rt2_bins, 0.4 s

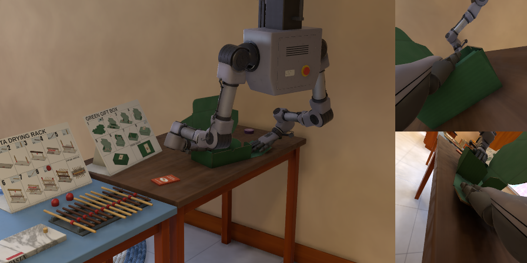R 374 -254 763, 4 19 -98, 16 97 20, 33, tips 55 104 74, 31 146 93, 5 158 96, -20 147 94, -44 122 85. L 386 106 820, 0 -47 -88, -1 88 -47, 0, tips 53 -105 75, 20 -39 109, 5 -50 118, -14 -87 125, -29 -50 105. Base. Camera -1662 1582 1707, 79 -55 -28, -57 -82 0

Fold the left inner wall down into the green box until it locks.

0 128 128 123 128 128 128 207 128 128 128 128 125 131 128 124 132 129 127 130 128 128 128 134 121 136 136 128 132 255 128 128 128 128 131 124 128 128 128 128 128 128 128 128 128 128 128 128
